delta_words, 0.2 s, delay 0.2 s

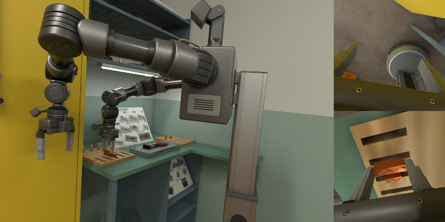R -300 339 1145, 0 100 0, -81 0 59, 55. L -375 239 738, 0 100 0, 33 0 94, 110. Base. Camera 409, 1 9 100, 100 -8 0

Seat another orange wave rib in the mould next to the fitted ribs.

R right 40 up 33 away 48 tipaway 0 close 10 L right 0 B500500500
